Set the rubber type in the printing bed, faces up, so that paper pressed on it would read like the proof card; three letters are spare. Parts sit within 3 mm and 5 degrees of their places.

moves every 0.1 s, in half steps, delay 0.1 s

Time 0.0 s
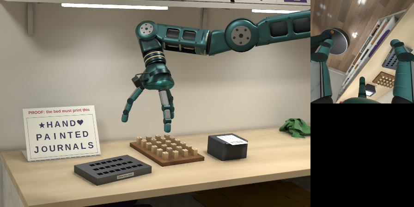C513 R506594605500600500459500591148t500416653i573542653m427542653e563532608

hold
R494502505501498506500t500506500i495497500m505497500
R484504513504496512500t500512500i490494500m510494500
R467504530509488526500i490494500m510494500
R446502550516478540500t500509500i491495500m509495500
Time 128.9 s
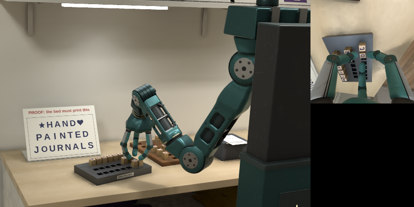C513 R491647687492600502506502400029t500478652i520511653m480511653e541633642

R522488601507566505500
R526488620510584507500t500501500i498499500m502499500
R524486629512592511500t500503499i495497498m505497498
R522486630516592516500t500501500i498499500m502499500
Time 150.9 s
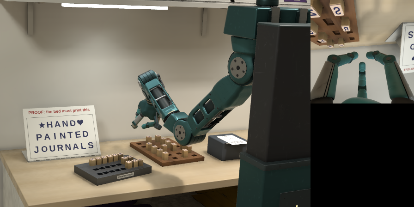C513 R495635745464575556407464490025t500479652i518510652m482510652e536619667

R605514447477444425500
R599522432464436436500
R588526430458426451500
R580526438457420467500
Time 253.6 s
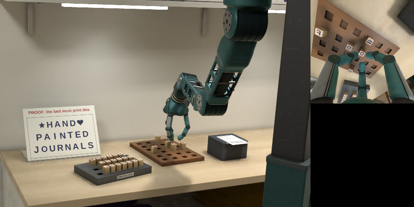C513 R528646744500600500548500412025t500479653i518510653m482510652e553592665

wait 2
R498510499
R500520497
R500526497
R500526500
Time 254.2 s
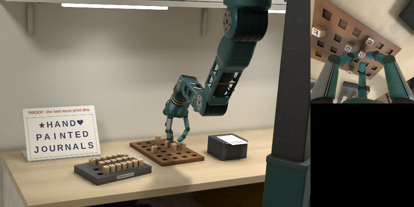C513 R528649744500600500548500412025t500479653i518510653m482510652e553593665

R500524500
R500518500
R500512500
R500506500
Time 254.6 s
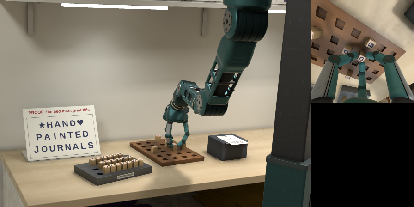C513 R528654744500600500548500412025t500479653i518510653m482510652e553593665

hold
hold
Rt500504500i497499500m502499500
Rt500506500i496498500m504498500
R500498500
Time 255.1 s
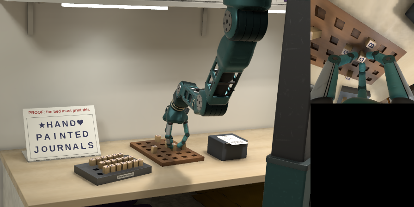C513 R528654744500600500548500412025t500479653i518510653m482510652e553593665

Rt500503498i496498498m504498498
Rt500506497i492495496m508495496
hold
Ri492496496
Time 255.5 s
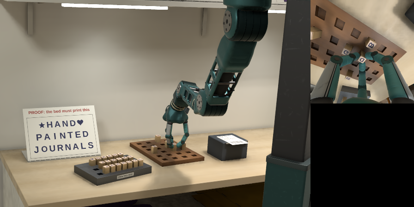C513 R528654744500600500548500412018t500483652i515509652m484509652e553593665

Rt500505497
Rm508495496
hold
Rt500505498
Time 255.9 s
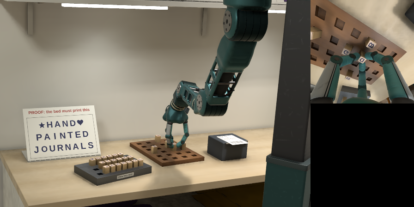C513 R528654744500600500548500412017t500484652i514508652m485509652e553593665

hold
R500492500
R500484500
R500470500
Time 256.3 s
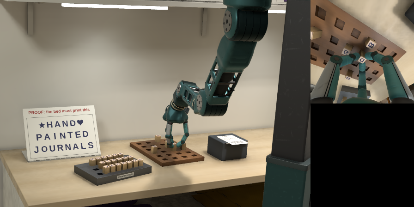C513 R528653744500600500548500412017t500484652i514508652m485509652e553593665

R498458496500498500500
R491452489500492500500
R477456477501484498500
R452470454504466498500
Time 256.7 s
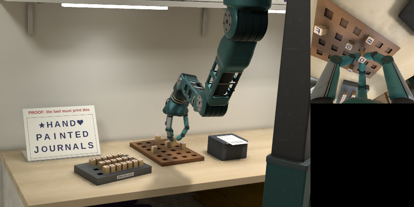C513 R527645743500600500550500414017t500484652i514508652m485509652e553593664

R430486429504450498500
R415496412504438498500
R407498406505432496500
R405498402506430495500
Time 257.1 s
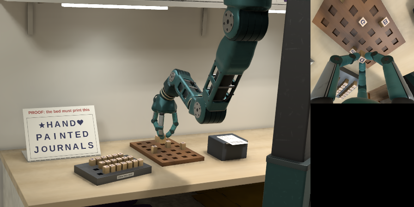C513 R514641730501600504576502435017t500484652i514508652m485509652e550598656

R405498402506430495500
R404498404505430493500
R404498404503432492500
R405498402503432492500
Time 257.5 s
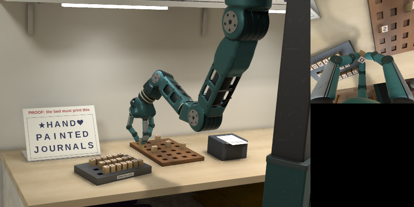C513 R494640709502599510598500481017t500484652i514508652m485509652e545601647

R405498402503430492500
R405498405502432490500
R407498406502434490500
R419500417502440490500
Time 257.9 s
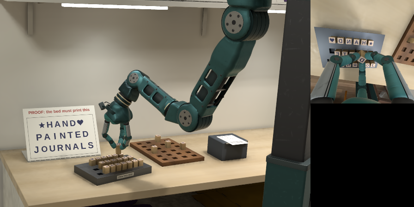C513 R474640689503599515595492532017t500484652i514508652m485509652e536599643

R433500431503450492500
R455504456501468496500
R477508477500484497500
R491510491
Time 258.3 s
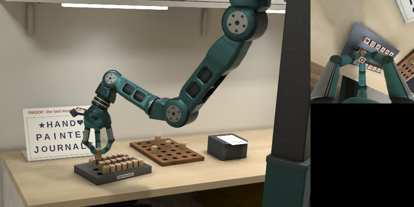C513 R459640674504598519577485563017t500484652i514508652m485509652e526595641

R498508499
hold
R502504501
R500502500
